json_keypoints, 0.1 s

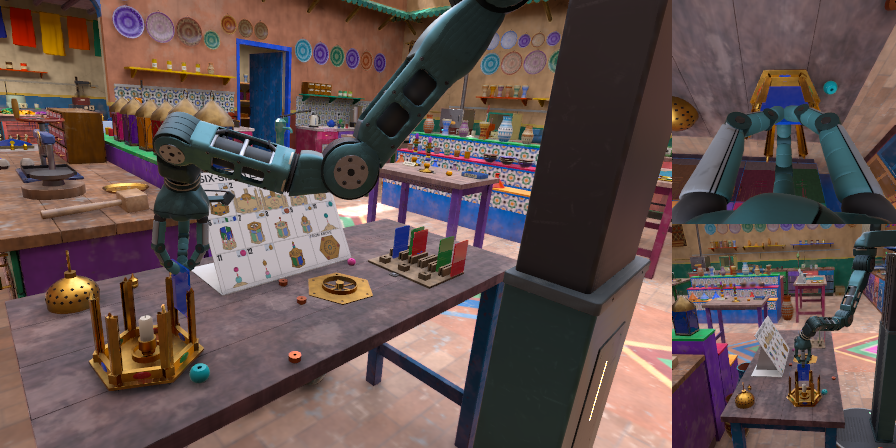R 421 345 167, 0 7 -100, -90 43 4, 1, tips 0 -7 152, 7 4 152, -10 6 153. Base. Camera -268 599 466, 70 -65 -29, -66 -75 6
{"arm": {"points": [421.4, 336.3, 287.0, 430.3, 340.6, 166.9, 411.6, 349.6, 167.7], "thumb": [0.0, -7.3, 151.9], "index": [6.5, 3.8, 152.0], "middle": [-9.7, 5.6, 153.2]}, "base": [0.0, 0.0, 0.000]}

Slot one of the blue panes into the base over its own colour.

{"arm": {"points": [421.2, 336.2, 260.8, 430.0, 341.0, 140.8, 412.0, 349.6, 141.5], "thumb": [0.0, 4.4, 144.9], "index": [-8.9, -5.3, 141.6], "middle": [9.2, -6.3, 140.4]}}
